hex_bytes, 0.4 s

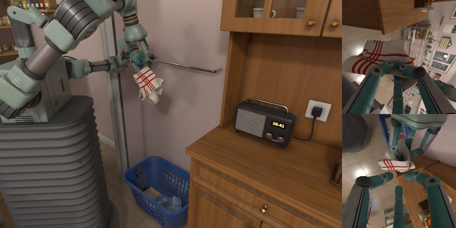R -122 188 951, 22 96 15, 97 -23 4, 30, tips 0 -22 146, 20 11 146, -20 11 147. L -103 267 1007, 52 53 -68, 71 -70 0, 1, tips 0 2 147, 7 -5 148, -11 -10 148. Camera 1400, 0 43 90, 100 0 0

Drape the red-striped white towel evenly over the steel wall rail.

5507446F87DD83C8BBCAE8008008008008008008008008008BD86E71587391A835CE4800800800800800800800800800
